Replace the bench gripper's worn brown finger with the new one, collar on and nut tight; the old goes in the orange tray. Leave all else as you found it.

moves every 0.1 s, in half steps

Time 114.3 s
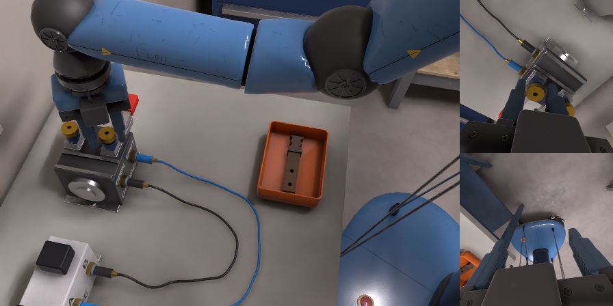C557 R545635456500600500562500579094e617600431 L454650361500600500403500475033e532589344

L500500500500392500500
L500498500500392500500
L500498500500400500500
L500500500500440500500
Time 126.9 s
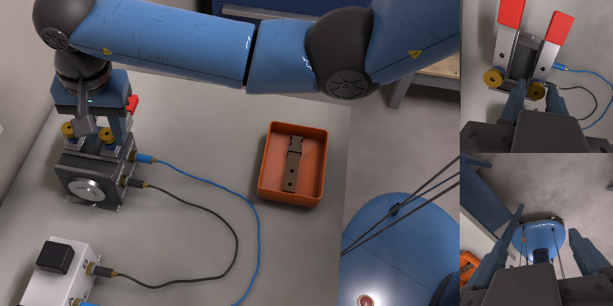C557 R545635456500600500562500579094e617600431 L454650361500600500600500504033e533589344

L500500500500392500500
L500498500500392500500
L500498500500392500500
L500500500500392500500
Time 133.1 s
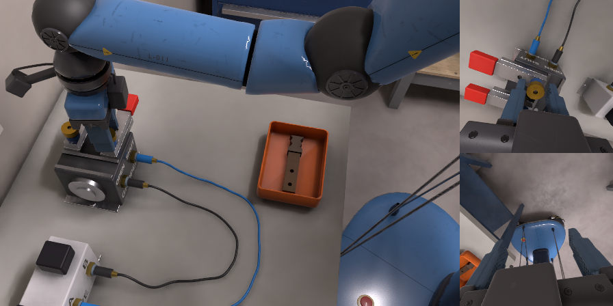C557 R545635456500600500562500579094e617600431 L454650361500600500500500400033e533589344

L503500501500454500500
L503498501500414500500
L500500500500398500500
L500500500500396500500
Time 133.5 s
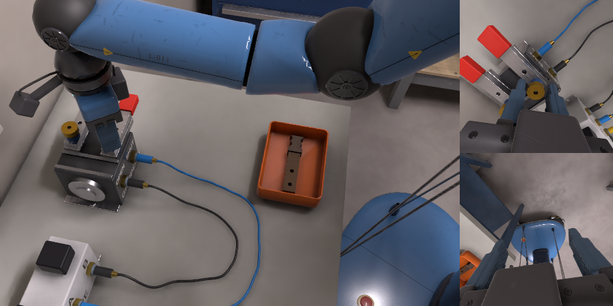C557 R545635456500600500562500579094e617600431 L454650361500600500552500414033e533589344

L502500499500396500500
L502500499500396500500
L500498500500396500500
L500498500500396500500
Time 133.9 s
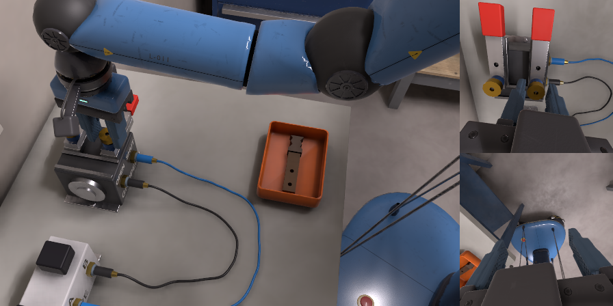C557 R545635456500600500562500579094e617600431 L454650361500600500595500469033e533589344

L500500500500396500500
L500500500502396499500
L500498500502394499500
L502498499500394500500
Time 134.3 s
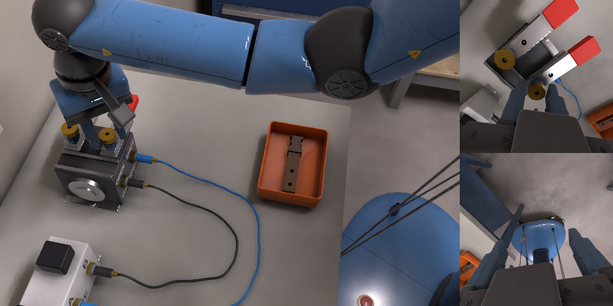C557 R545635456500600500562500579094e617600431 L454650361500600500583500556033e533589344

L502500499500396500500
L500500500500396500500
L500498500500394500500
L500498500500396500500
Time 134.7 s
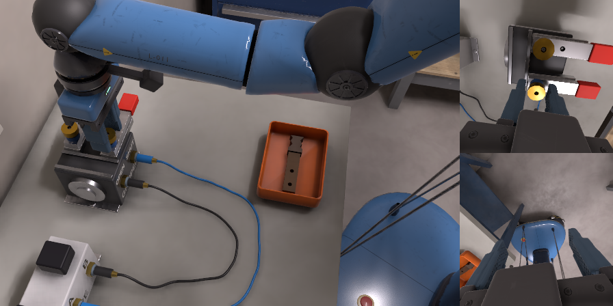C557 R545635456500600500562500579094e617600431 L454650361500600500516500599033e533589344

L500500500500396500500
L500500500500396500500
L502500499500396500500
L502500499500396500500
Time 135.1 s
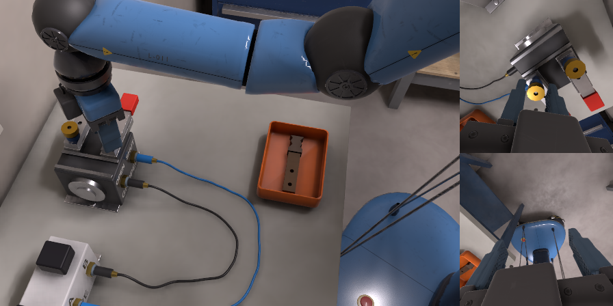C557 R545635456500600500562500579094e617600431 L454650361500600500440500580033e533589344

L500500500500394500500
L500498500500394500500
L500498500500396500500
L500500500500396500500
